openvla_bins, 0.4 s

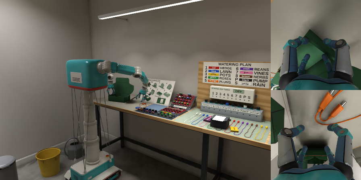R 60 108 2291, -31 88 35, -91 -17 -37, 80, tips 0 -47 123, 48 0 124, 0 47 123, -46 0 123. L -310 50 2447, 1 98 17, -86 -8 51, 56, tips 0 35 123, 35 0 123, 0 -34 123, -35 0 123. Base. Camera 1454, -2 -98 -20

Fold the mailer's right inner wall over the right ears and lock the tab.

129 128 129 128 128 128 163 128 128 128 128 128 128 128 128 128 128 128 128 128 128 128 128 128 128 112 128 128 128 127 128 128 128 128 128 128 128 128 128 128 128
